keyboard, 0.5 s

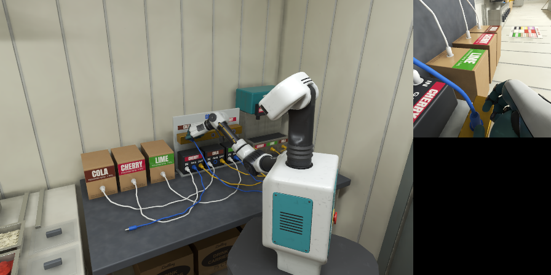R -82 529 1395, -35 65 68, -89 1 -46, 12, tips 18 28 106, 18 66 108, 6 44 73, -10 41 63, -22 40 57. Base. Camera 753, 0 35 94, 100 0 0

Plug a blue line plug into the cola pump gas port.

> d15 r50 s80 k6 e15 l5 ring 0 -1 2
